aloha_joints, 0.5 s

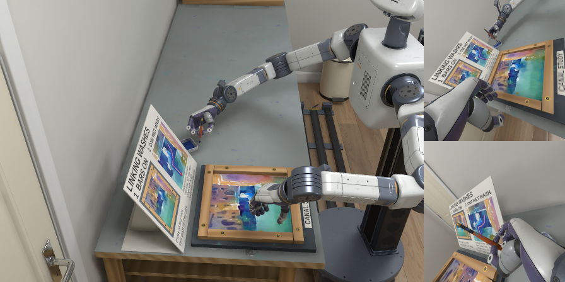R joints 56 27 -63 75 -94 19 -132, 700 12 949, 4 94 -35, 100 -4 0, 0, tips 18 37 105, 19 56 107, 6 45 63, -10 43 56, -22 42 51. L joints 65 74 -54 79 110 -78 -53, 538 462 1003, 0 0 -100, -57 82 0, 40, tips 15 -19 124, 21 -74 125, 4 -74 125, -12 -75 122, -27 -77 109. Torso joints 676. Base. Camera 788 1311 1934, -8 -79 -61, -99 10 -1
[1.139, 1.287, -0.935, 1.377, 1.920, -1.367, -0.928, 0.42, 0.015, -0.019, 0.124, 0.021, -0.074, 0.125, 0.004, -0.074, 0.125, -0.012, -0.075, 0.122, -0.027, -0.077, 0.109, 0.976, 0.474, -1.098, 1.303, -1.635, 0.331, -2.296, 0.00, 0.018, 0.037, 0.105, 0.019, 0.056, 0.107, 0.006, 0.045, 0.063, -0.010, 0.043, 0.056, -0.022, 0.042, 0.051, 0.676, 0.000, 0.000, 0.000]

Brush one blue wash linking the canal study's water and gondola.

[1.139, 1.288, -0.935, 1.378, 1.920, -1.367, -0.929, 0.42, 0.015, -0.018, 0.124, 0.021, -0.074, 0.125, 0.004, -0.075, 0.125, -0.012, -0.075, 0.122, -0.027, -0.076, 0.109, 1.011, 0.356, -1.179, 1.375, -1.631, 0.452, -2.359, 0.00, 0.020, 0.052, 0.097, 0.023, 0.039, 0.096, 0.006, 0.045, 0.062, -0.011, 0.042, 0.056, -0.022, 0.042, 0.051, 0.676, 0.000, 0.000, 0.000]
